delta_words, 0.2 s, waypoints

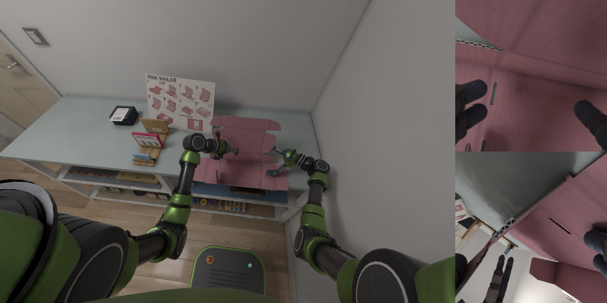R 204 731 463, -86 49 15, 20 61 -77, 107, tips 0 -66 145, 12 54 147, -12 63 147. L -4 693 475, 25 91 32, 96 -26 -2, 76, tips 0 47 145, 12 -46 146, -12 -46 146. Base. Head 7 54. Camera 1586, 0 81 58, 100 0 0

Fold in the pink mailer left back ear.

R left 3 down 8 away 2 tipaway 1 open 4t500501500i500509500m500501500 L left 28 up 6 away 15 tipaway 4 cw 9 tipright 4 open 1t500500500i500499500m500499500 B500500500 E499500
